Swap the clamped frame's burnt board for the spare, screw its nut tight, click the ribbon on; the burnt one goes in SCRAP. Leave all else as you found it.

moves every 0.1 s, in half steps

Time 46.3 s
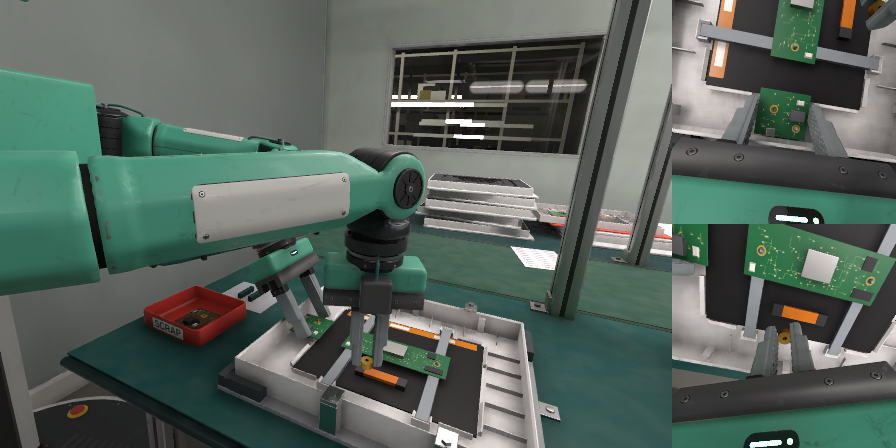C515 R512568338500600500600500497014e432517289 L494573367548585477457500410055e462520472

hold
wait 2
L496500500500500500512
hold
hold
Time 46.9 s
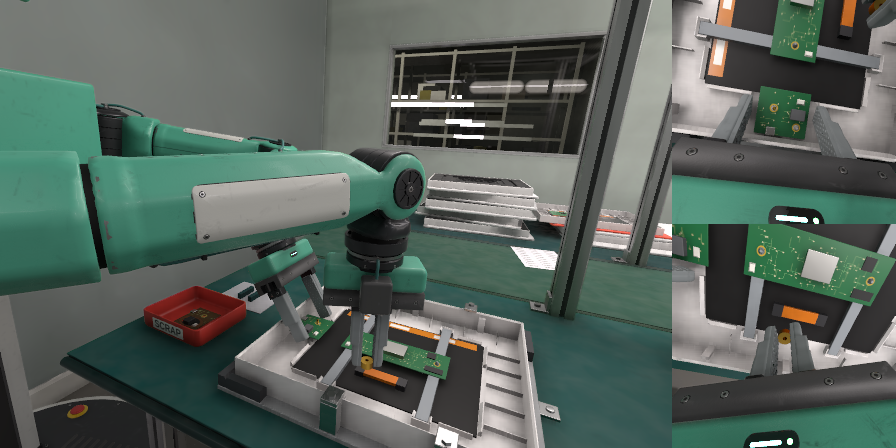C515 R512569338500600500600500497014e432517289 L494574367548585477457500410067e462520472

hold
L500492500
L500466500
L502440502500500498465
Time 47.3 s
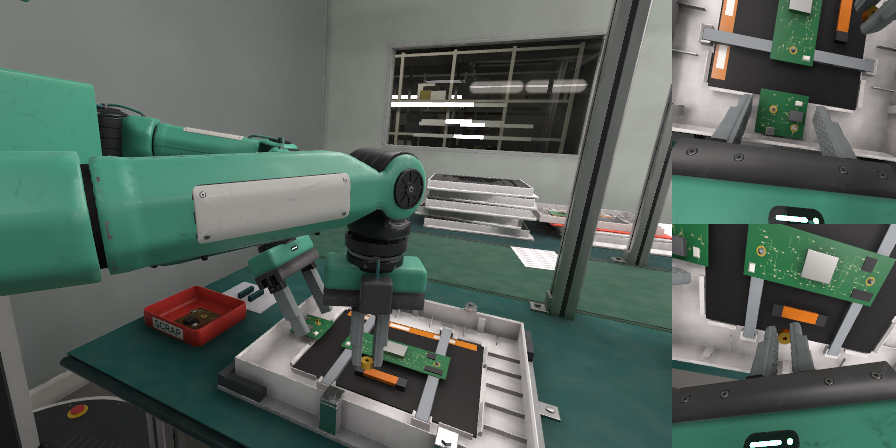C515 R512569338500600500600500497014e432517289 L494570367548585477457500410067e462519471

L509426520498500496500
L519430545496500494500
L530452575494500490500e484476574
R496498506 L535478593494500486500
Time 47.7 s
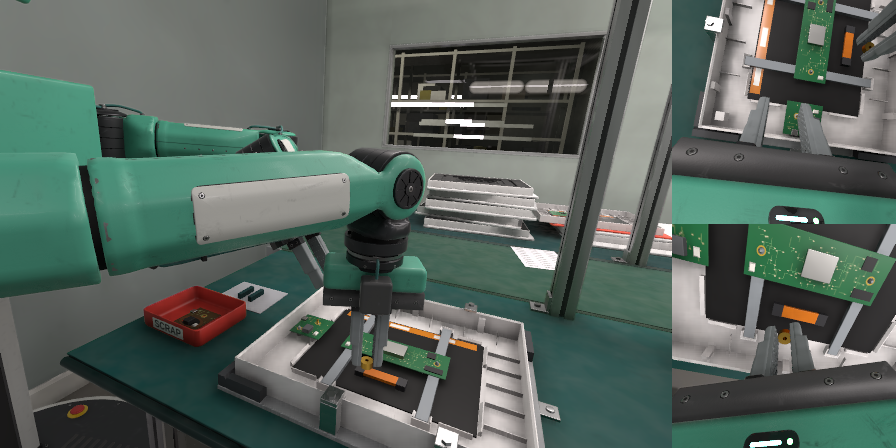C515 R512569338500600500600500497014e432517289 L499558378553581475457500410032e461512481

R487498522500492500500 L539490603494500484500
R477494541500484500500 L539490603492500484500
R464496563500476500500 L535492601492500484500e451510599
R456496577500470500500 L537492603492500484500e447504592
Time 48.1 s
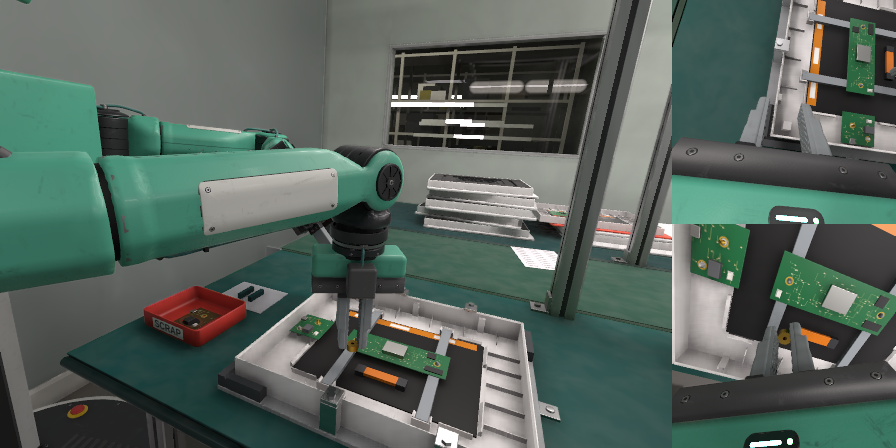C515 R507568348500600500599500510014e433517290 L508556399562573471457500410032e452514503

R453496583500466500500 L537492601492500484500e445502584
R454500581500466500500 L533496595492500486500e446510574
R458496577500468500500 L528492579494500488500e454508557
R462498565500474500500 L518492555496500490500e467504539
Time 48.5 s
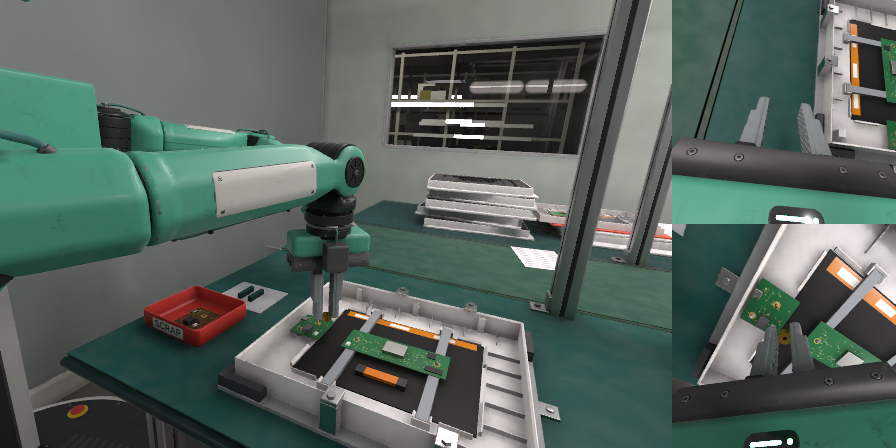C515 R498568365500600500594500533014e435517295 L514555417568565467457500410032e440515519

R473508543500482502500 L509496526
R485514522
R494512508502498500500
hold
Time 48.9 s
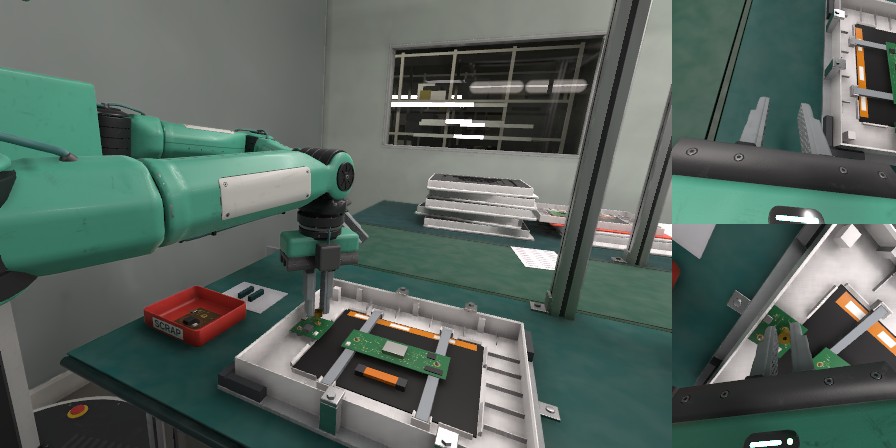C515 R496570370500600500592500539014e436518298 L515555420569564467457500410032e438515522

hold
hold
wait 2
L498496496
R498498498
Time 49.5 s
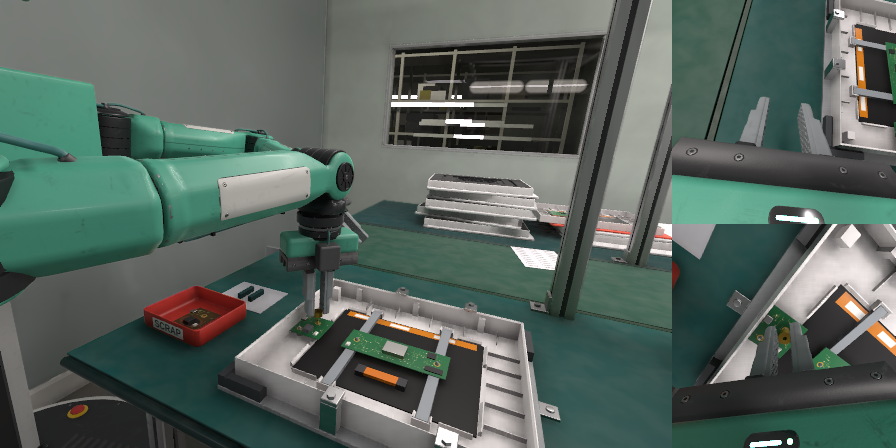C515 R496570370500600500592500539014e436519298 L515555419569564467457500410032e438515522

hold
hold
R498504498
R498510496500498500500
R498514496
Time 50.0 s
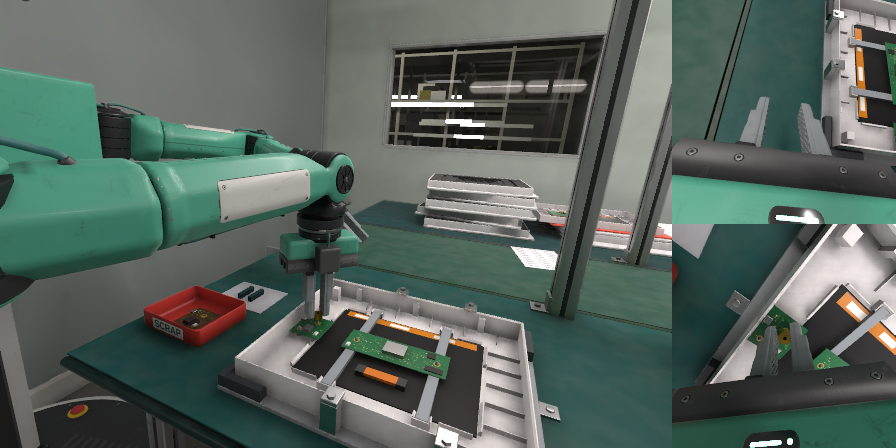C515 R496572370500600500592500539014e436519298 L515555419569564467457500410032e438515522

R498512498
hold
hold
R500500498500526500500
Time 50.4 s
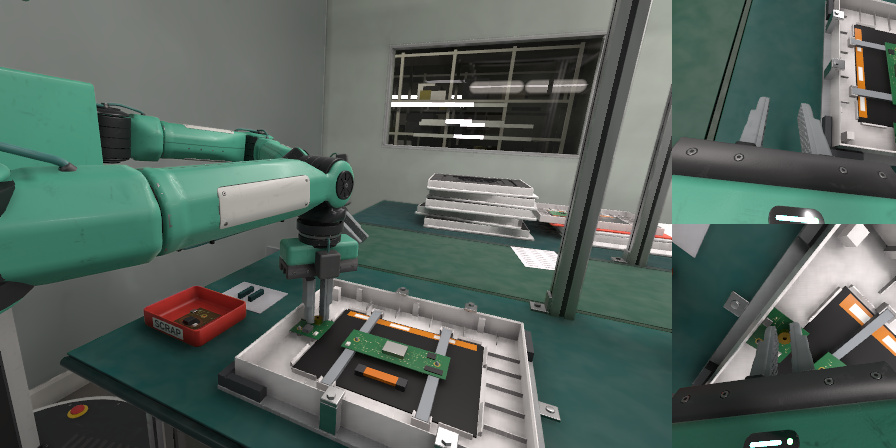C515 R496573370500600500592500539014e436520298 L515555419569564467457500410032e438515522

R500500500500552500500
R502500498500574500500
R502500498500590500500
R502500498500596500500
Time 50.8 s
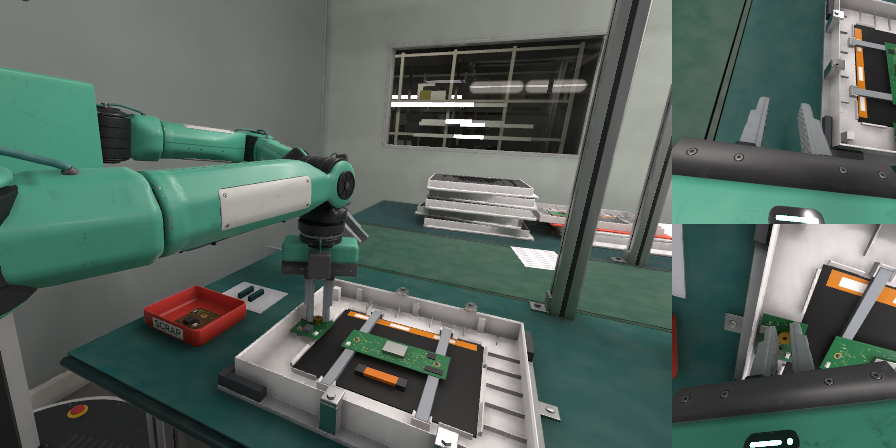C515 R496573370500600500600500501014e436521298 L515555419569564467457500410032e438515522

R502500498500596500500
R502500496500582500500
R502498496500566500510
R500498498500538500503
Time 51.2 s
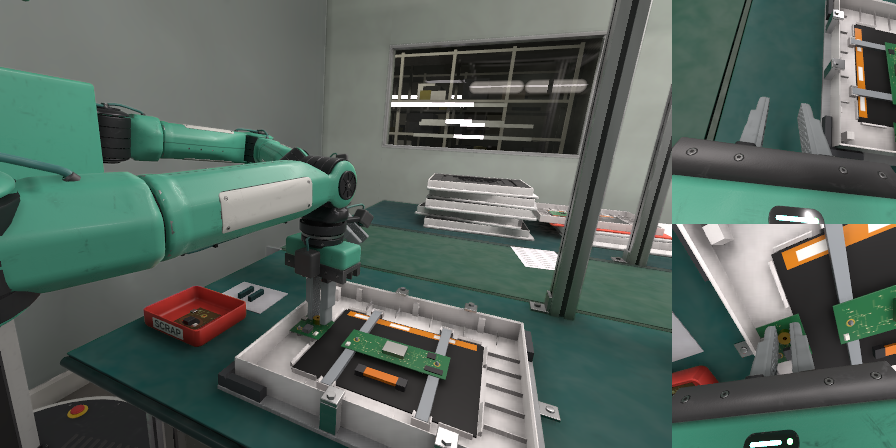C515 R497573369500600500578500437018e436522299 L515555419569564467457500410032e438515522

hold
R498498504500488500500
R496498506500476500500
R486498492500480500500
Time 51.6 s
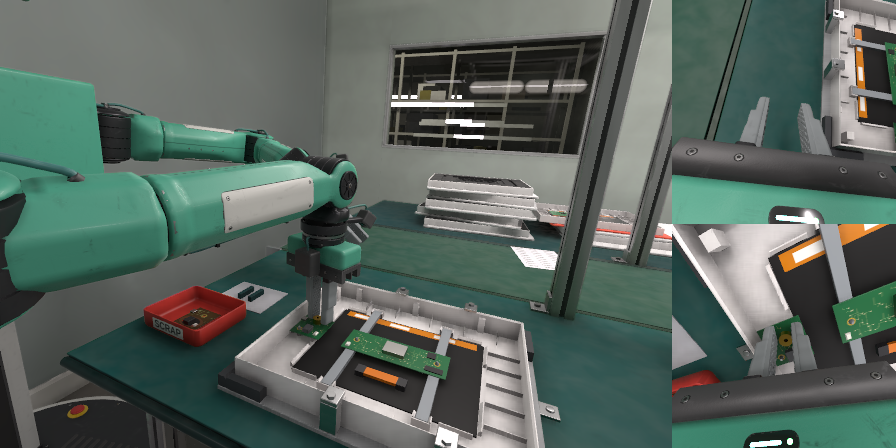C515 R497573370500600500579500439017e436522300 L515555419569564467457500410032e438515522

R479498475
R485498476 L496498498
R500498488
R516498510
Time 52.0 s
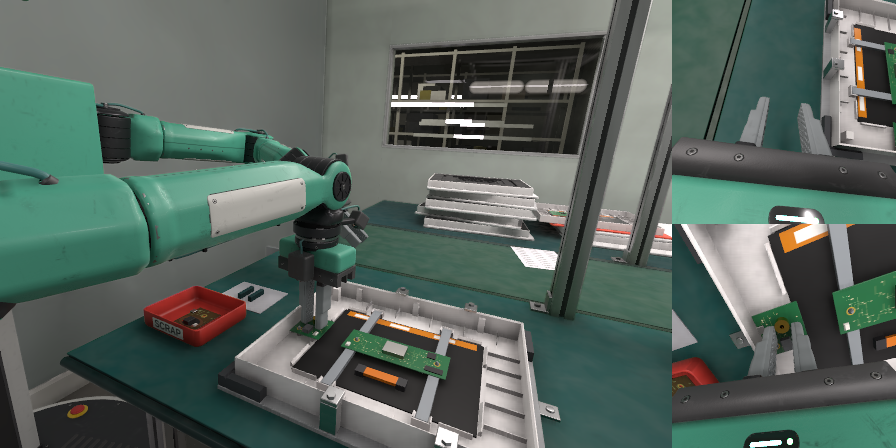C515 R495573366500600500581500442017e435522296 L515555419569564467457500410032e438515522

R521498527
R513498522
R498498508
R480498487
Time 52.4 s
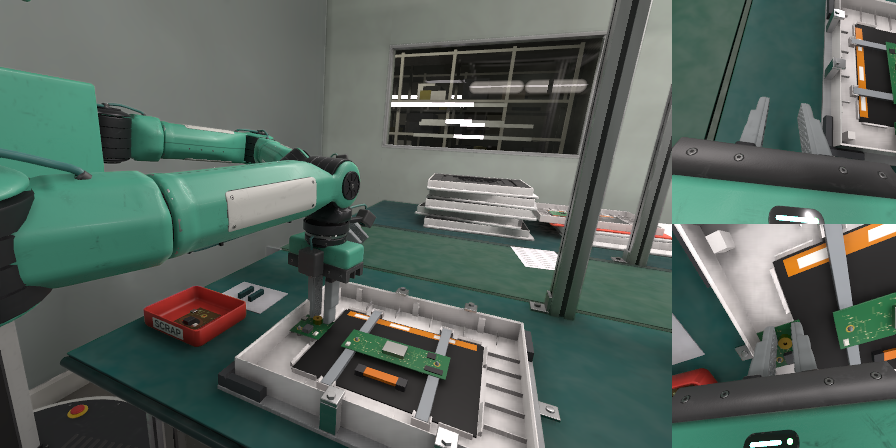C515 R498573371500600500581500442017e436522300 L515555419569564467457500410032e438515522

R475498471
R483498473
R500498488
R516498510
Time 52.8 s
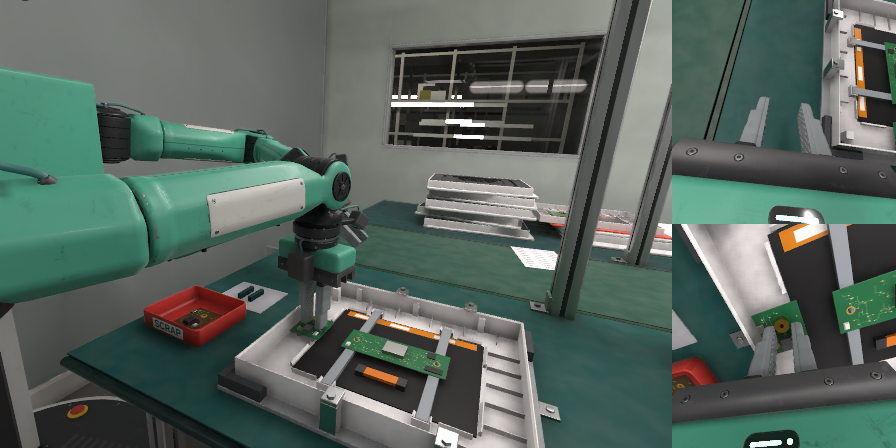C515 R495573366500600500581500442017e434522296 L515555419569564467457500410032e438515522

R521498527
R513498522
R498498510
R482498487
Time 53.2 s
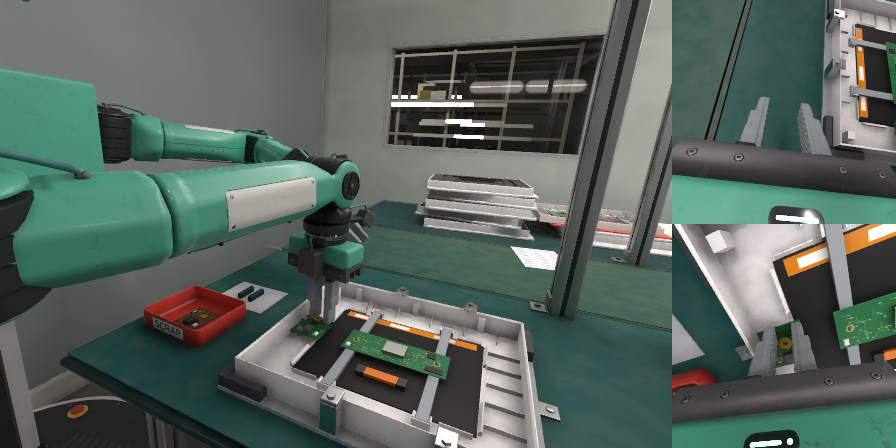C515 R498573371500600500581500442017e436522300 L515555419569564467457500410032e438515522

R475498471
R483498473
R498498488
R516498510
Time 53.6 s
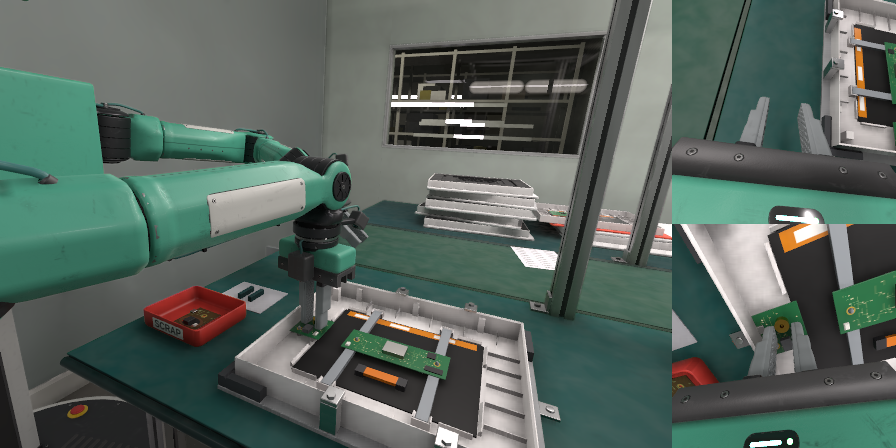C515 R495573366500600500581500442017e434522296 L515555419569564467457500410032e438515522

R521498527
R513498522
R498498508
R482498487
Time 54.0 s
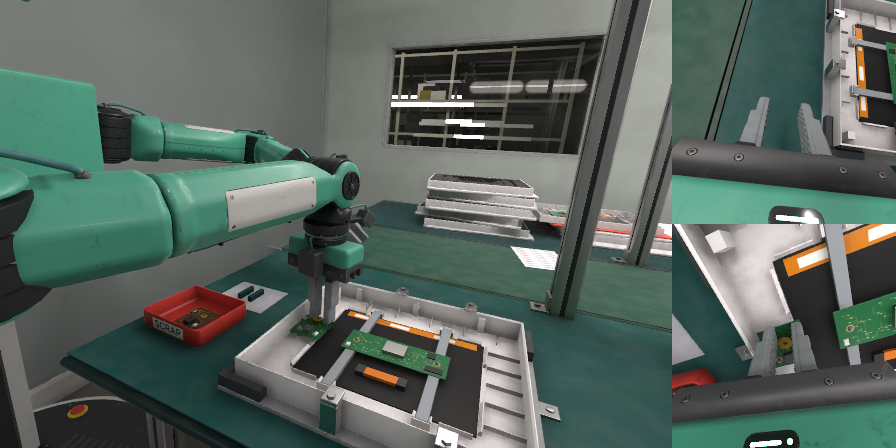C515 R498573371500600500581500442017e436522300 L515555419569564467457500410032e438515522

R475498471
R483498473
R498498488
R516498510
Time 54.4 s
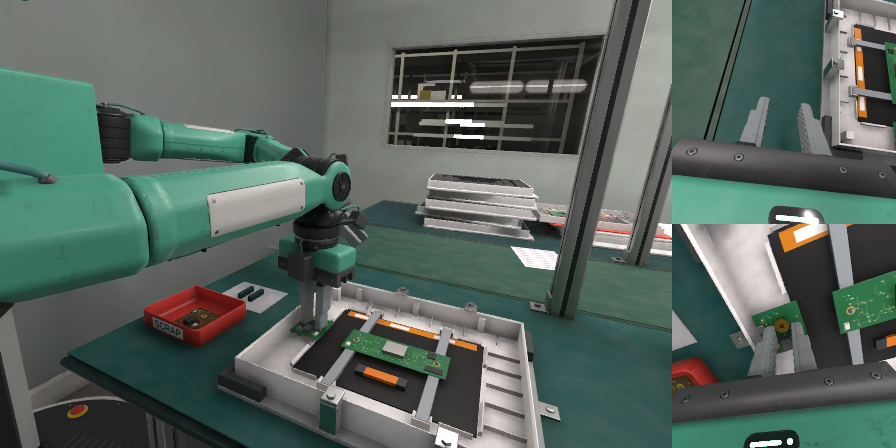C515 R495573366500600500581500442017e434522295 L515555419569564467457500410032e438515522

R521498527
R513498522
R498498510
R482498487
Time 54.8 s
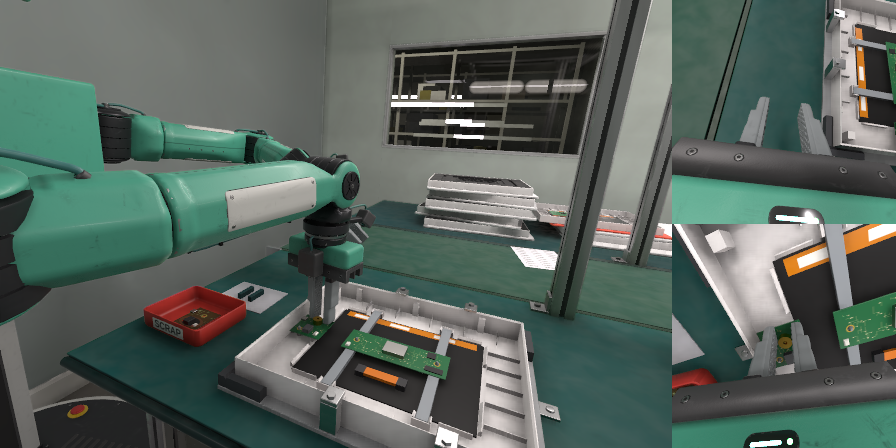C515 R498573371500600500581500442017e436522300 L515555419569564467457500410032e438515522

R475496471
R483496473
R498498488
R514500508
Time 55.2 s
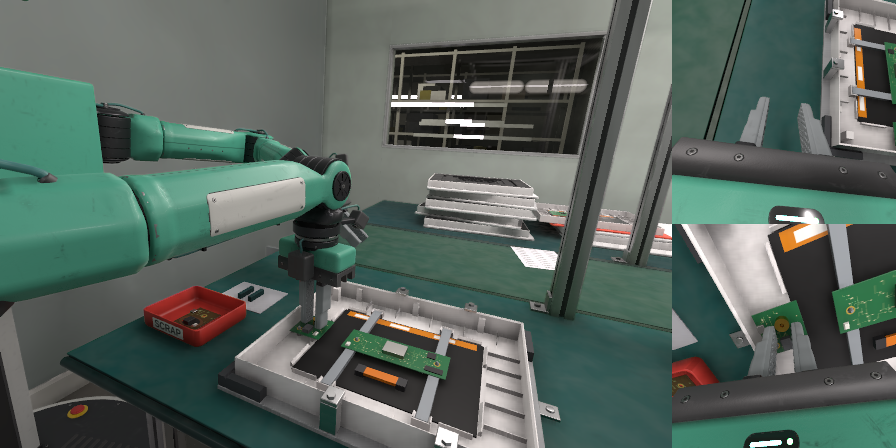C515 R495573366500600500581500442017e435522295 L515555419569564467457500410032e438515522

R519500523
R516498516
hold
hold
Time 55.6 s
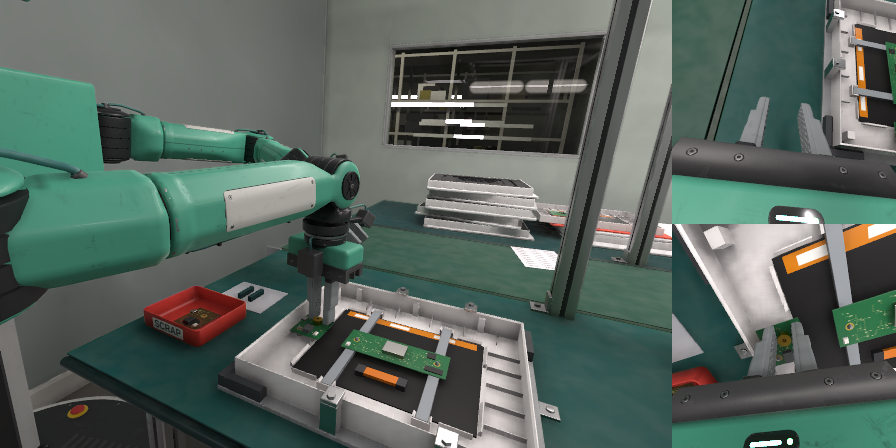C515 R498573370499600500581500442017e436522300 L515555419569564467457500410032e438515522

R502498496
hold
R500498498
R498498500
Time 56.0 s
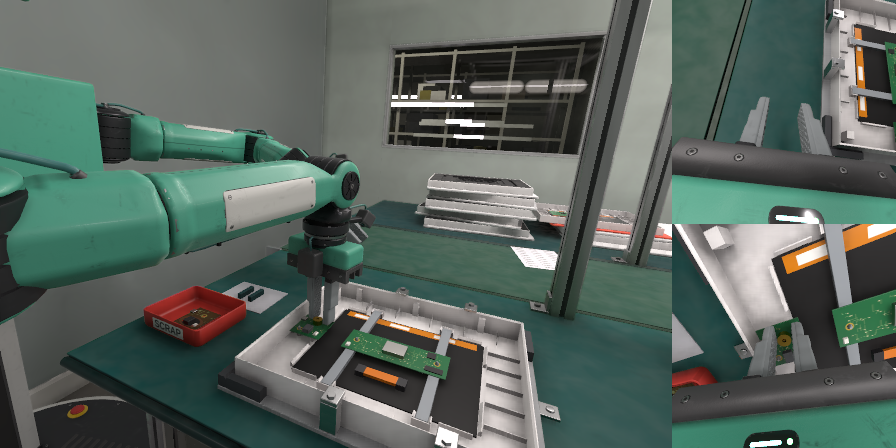C515 R498573370499600500581500442017e436522300 L515555419569564467457500410032e438515522

R492498502
R482498489
R477498475
R485498476
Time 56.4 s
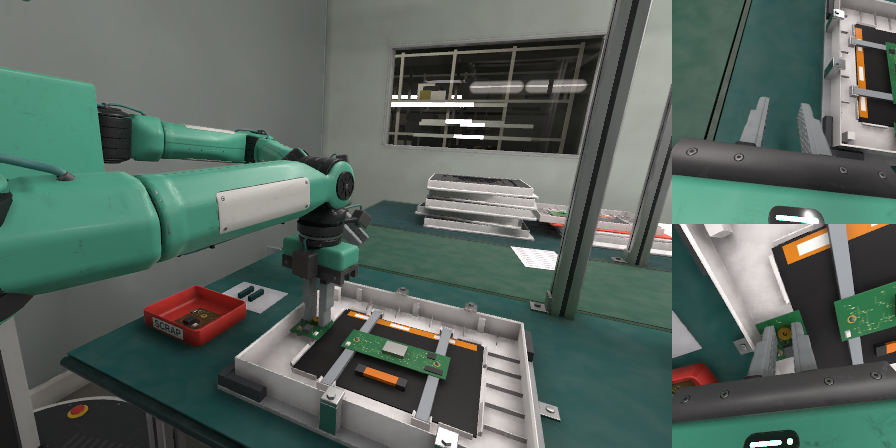C515 R496573368500600500581500442017e435522296 L515555419569564467457500410032e438515521

R498498488
R514498510
R521498527
R513498524
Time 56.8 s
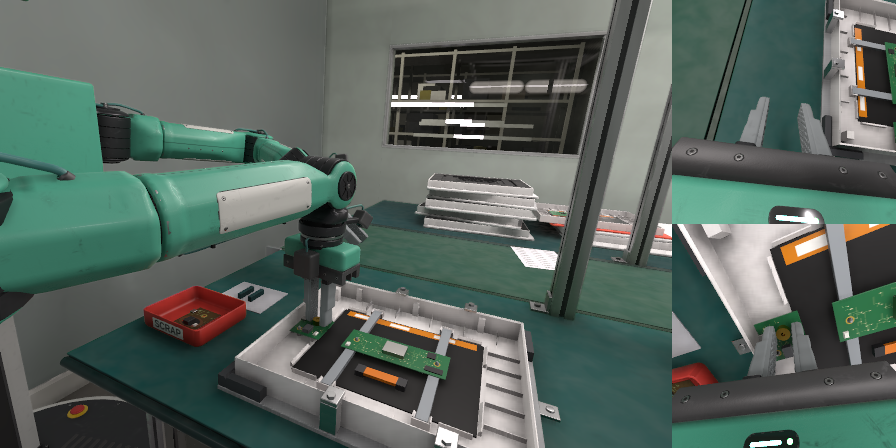C515 R497573369500600500581500442017e436522299 L515555419569564467457500410032e438515522

R498498510
R482498487e492512484
R475498471
R483498473
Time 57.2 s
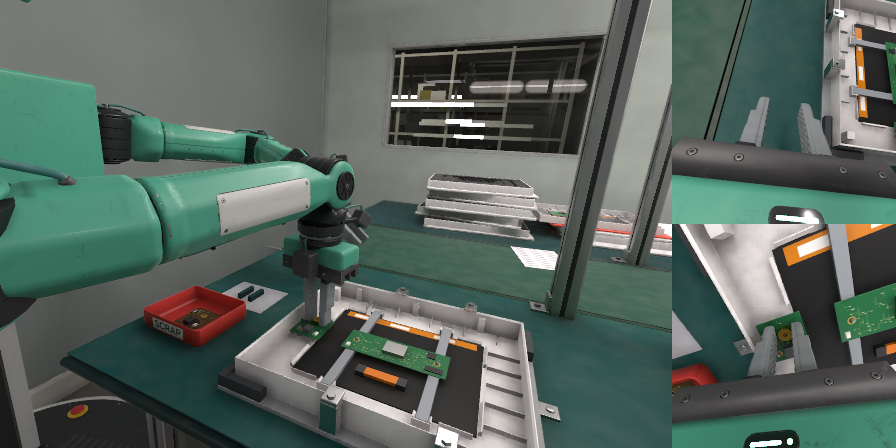C515 R496573368500600500581500442017e435523297 L515555419569564467457500410032e438515522

R496496486
R512498506
R519498523500498500500
R512498516500486498500
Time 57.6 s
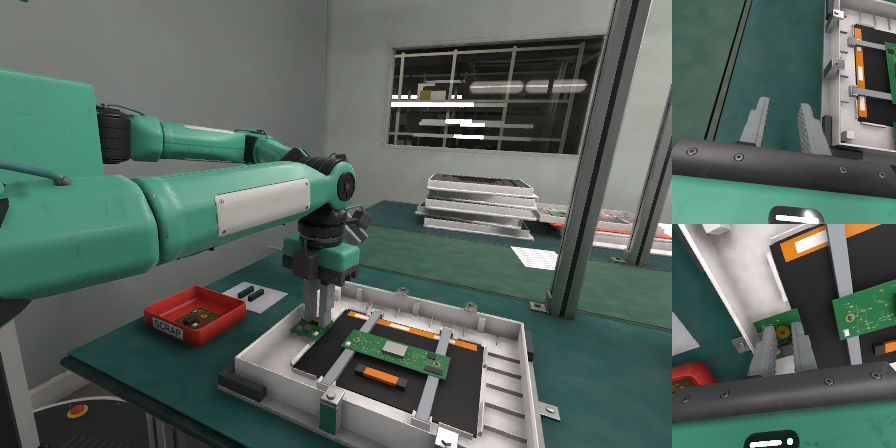C515 R496573368500600500581500442017e436523299 L515555419569564467457500410032e438515522

R500498506500472498500
R494498498500454498500
R492498498500438500500
R492498498500416500500
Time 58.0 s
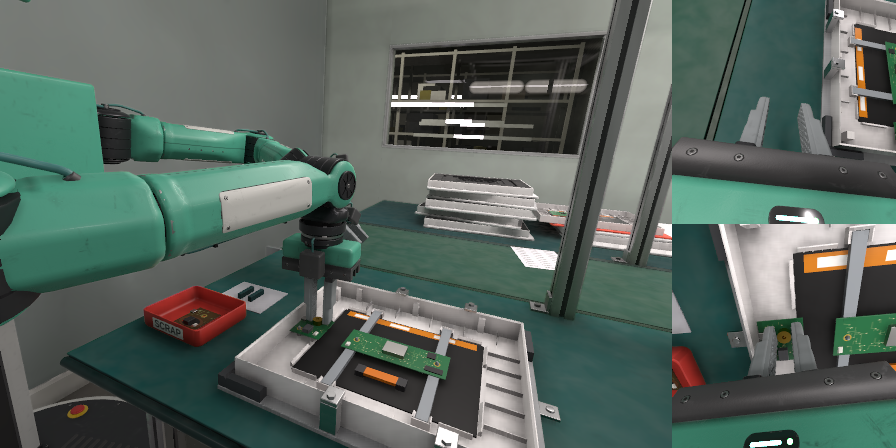C515 R497573369500600500595500470017e436522299 L515555419569564467457500410032e438515522

R494498500500400500500
R496498500500408500500
R496498500502428500500
R496498498502458500500
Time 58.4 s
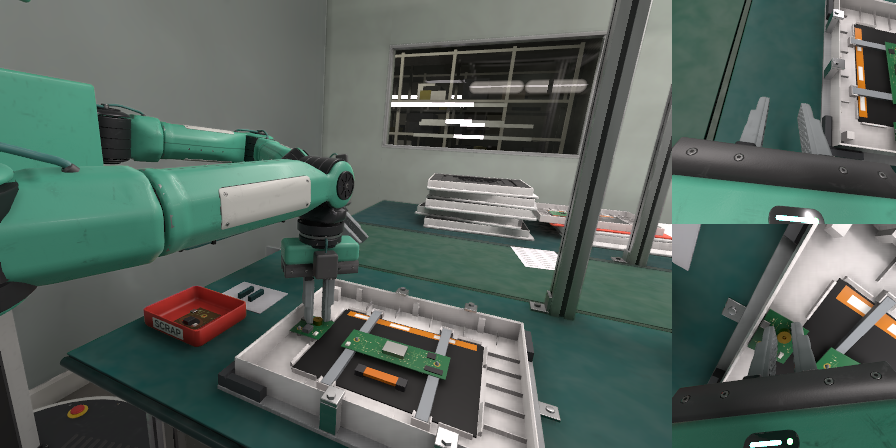C515 R496573370500600500595500533017e436520298 L515555419569564467457500410032e438515522

hold
hold
hold
R498498500500500500483
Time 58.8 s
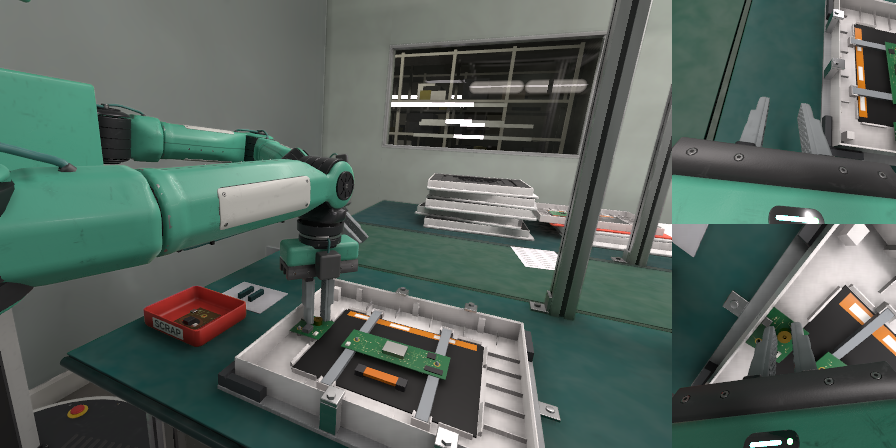C515 R496573369500600500592500539017e436520298 L515555419569564467457500410032e438515522

hold
hold
hold
R498498498500512498500
R500498500500534500500
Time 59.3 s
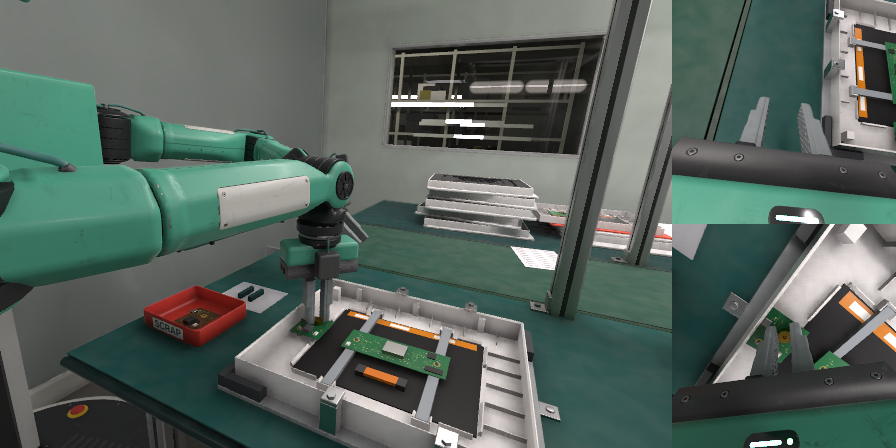C515 R496573369500600500593500537014e436520298 L515555419569564467457500410032e438515522

R500498500500562500500
R502498500500588500500
R502498498500604500500
R502498496500608500500
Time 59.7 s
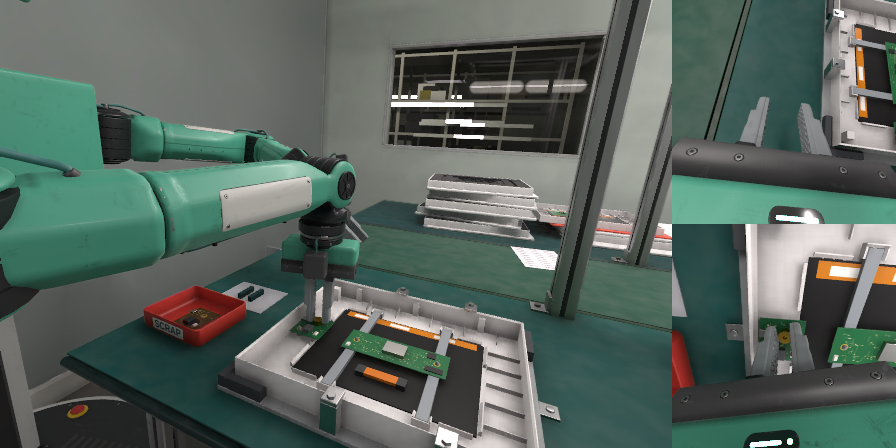C515 R497573370500600500596500472014e436521299 L515555419569564467457500410032e438515522

R502498496500610500500
R502498496500612500500
R502498496500612500500
R500498494500610500500
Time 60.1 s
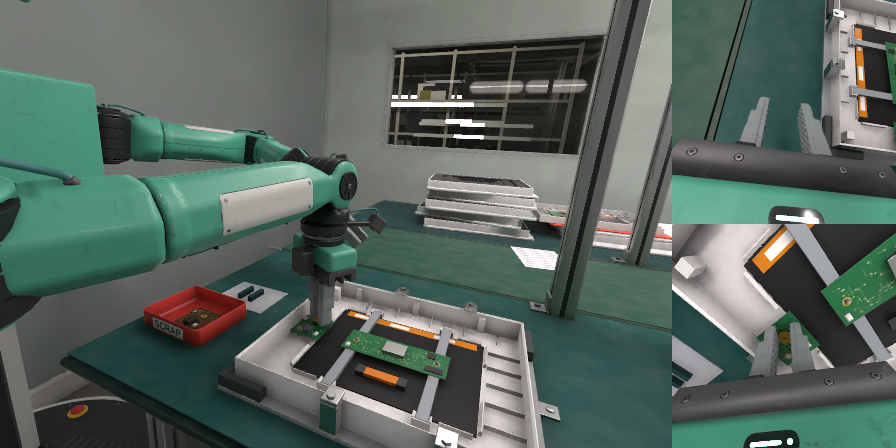C515 R497573369500600500547500412014e436523299 L515555419569564467457500410032e438515522

R500498494500598500500
R498498496500578500500e498516504
R498498496500550500500
R498498498500524500500
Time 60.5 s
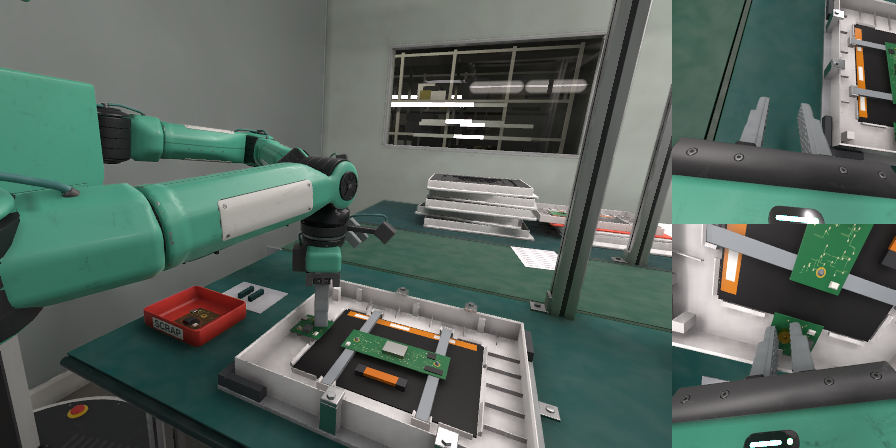C515 R498573368500600500501500400014e435525299 L515555419569564467457500410032e438515522

hold
hold
R498498498500502500510
R498498498502502500505
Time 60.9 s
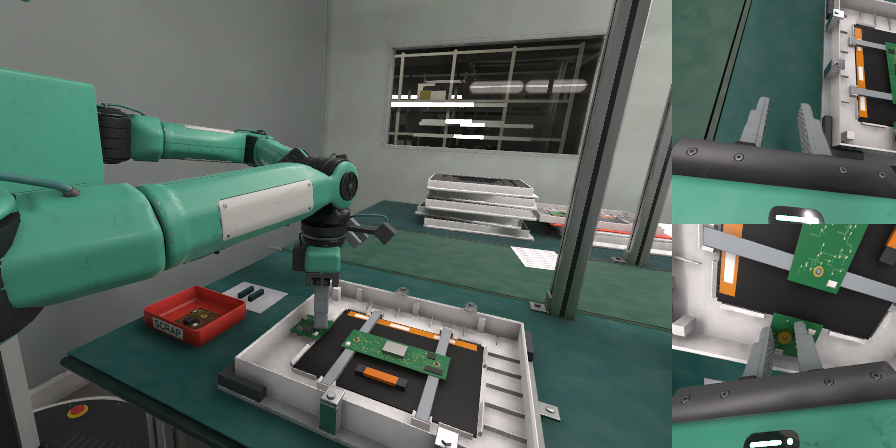C515 R498573368500600500500500400024e435525299 L515555419569564467457500410032e438515522

R498494498
R496468498500500500500
R494438494500500498500
R485430474498502488500
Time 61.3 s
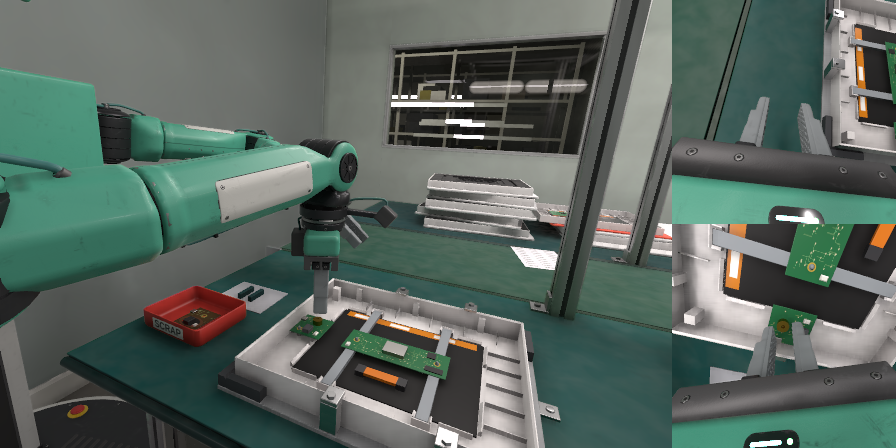C515 R497565368502600500499500400019e435522298 L515555419569564467457500410032e438515522

R474444447499502476500
R462462425499502468500
R457476415499504464500 L498496494
R455482413499504462500 L499498474
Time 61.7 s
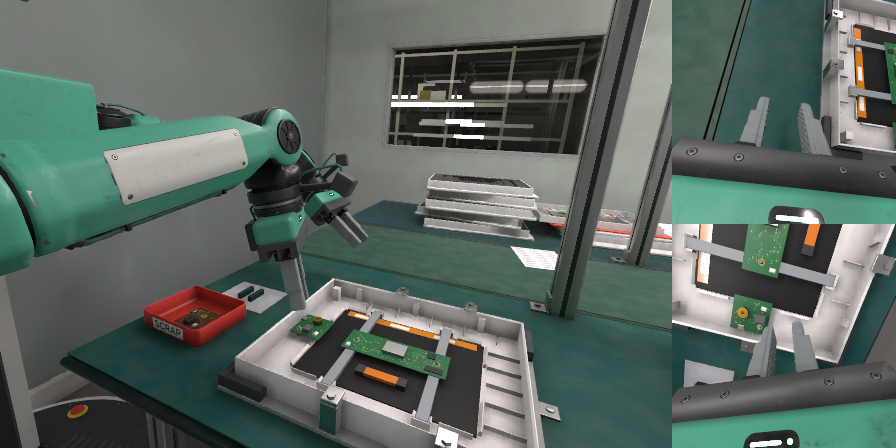C515 R489558352525597498497499400019e426519279 L515555418569564467457500410032e438515521

R455484413499504462500 L500500450
R455482413499504462500 L498502424e548508437
R453482411497504462500 L497502406e554504426
R453482413497504464500 L497500398
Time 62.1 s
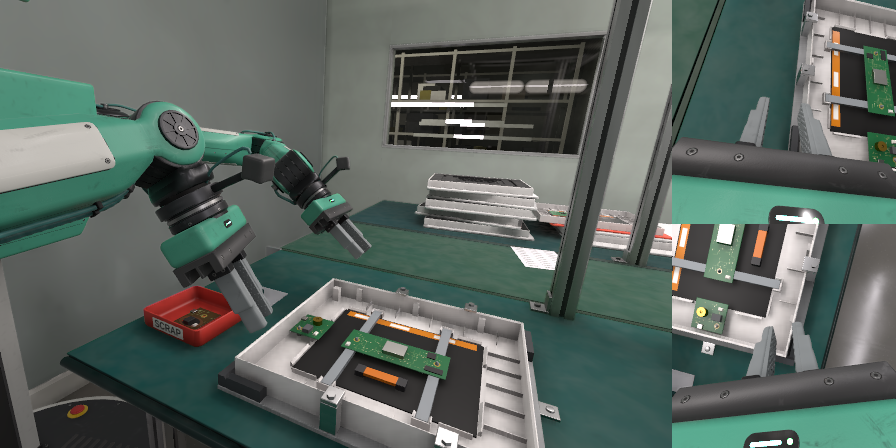C515 R480555334551586496494499400019e409520258 L515556402569564467457500410032e447516511

R453480413499504462500 L499500396
R455480415499504462500 L499502396
R456480419499502464500 L497502398e541506409
R464482437497502472500 L497502400e537502403
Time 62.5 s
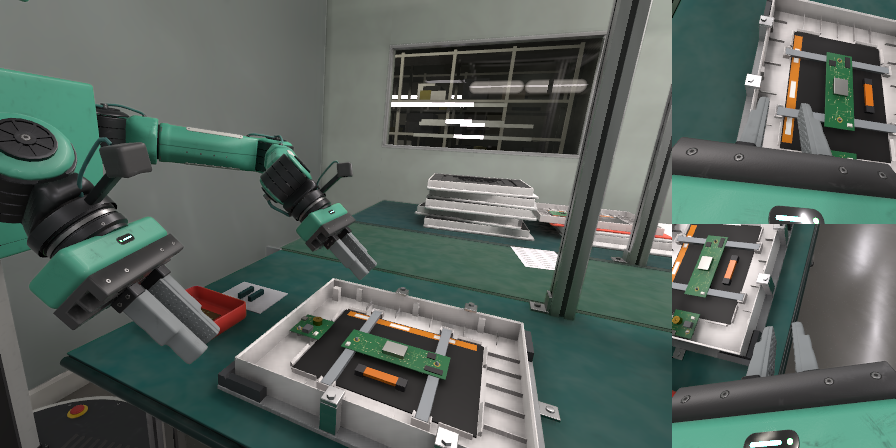C515 R471551316572569494492500400019e385521242 L515557380569564467457500410032e456518492

R473486455499502480500 L499500400e531504405
R489494480 L499502400e525510403
R496498494 L499502400e521506399
L499502402e515506402
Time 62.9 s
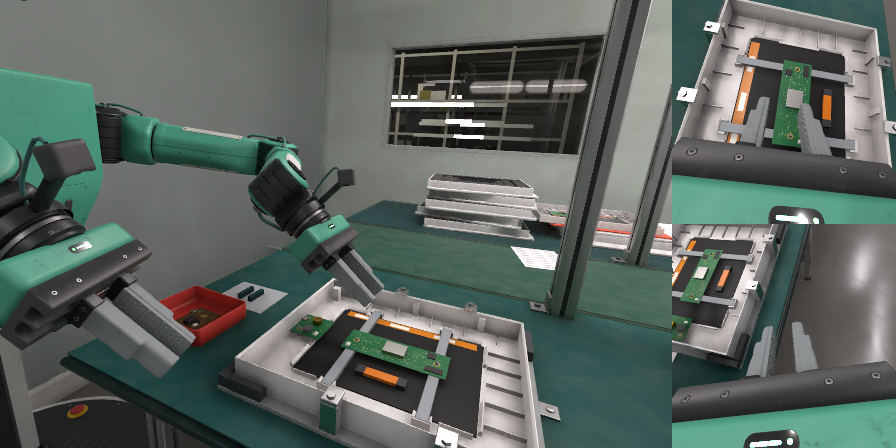C515 R469550311576565493491500400019e375521238 L516557359569564468457500410032e462519471

L499502402e511504398
L497508412
L496518430
R498496504498500498500 L497532460
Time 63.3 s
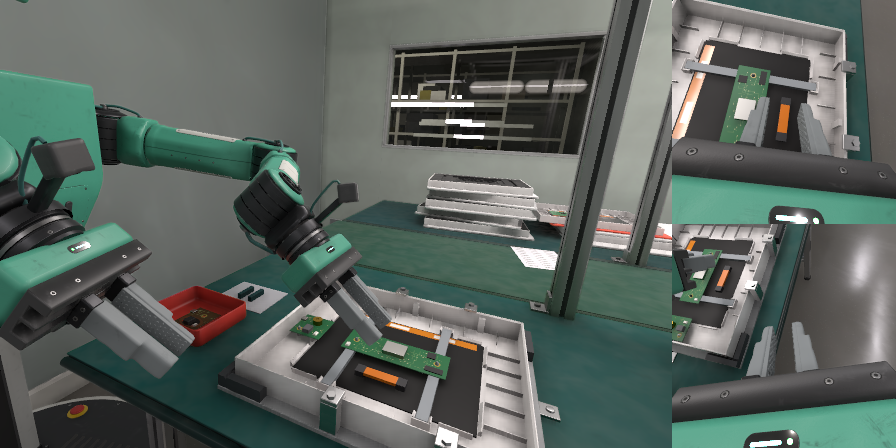C515 R469550311576565493491500400019e375521238 L515560342569564468457500410032e463521452

L498538486
R498498502500500500500 L498526500
R500498502
hold
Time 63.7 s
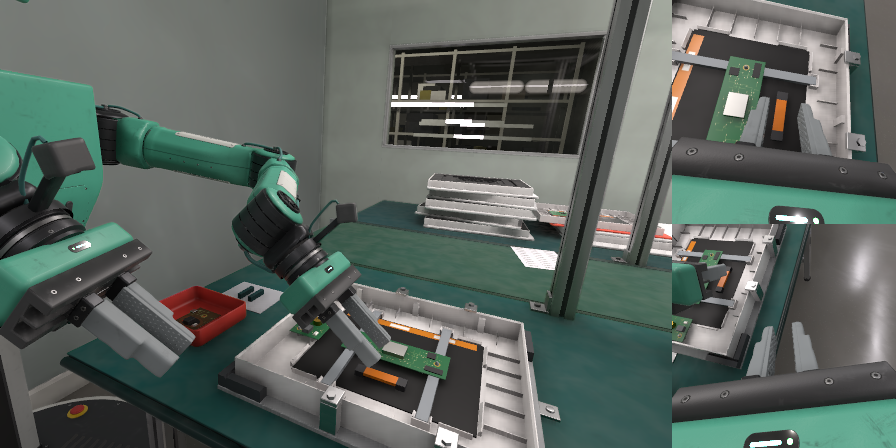C515 R469550311576564493491500400019e375521238 L515565340570564467457500410032e463524450

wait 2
R498498502
L500496504
R498498504 L500496506
hold
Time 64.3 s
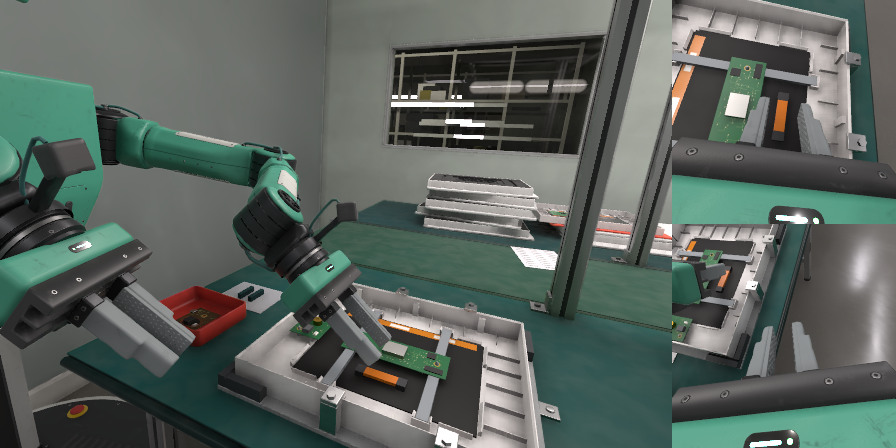C515 R469550311576564493491500400019e376521238 L516565341570564467457500410032e463524451

hold
hold
L506512498500500500495
L510524496
L510528496
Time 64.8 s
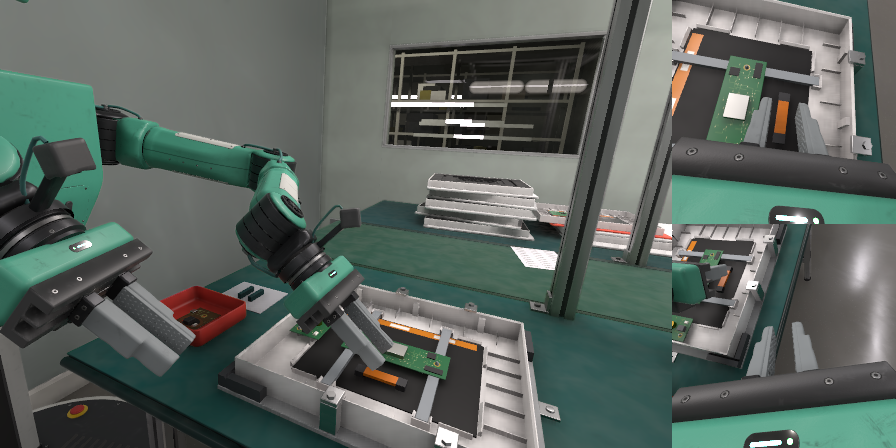C515 R469550312576564493491500400019e376521238 L517568340569564467457500410027e463526450

L504522498
L500518500
L498516502
L498510502
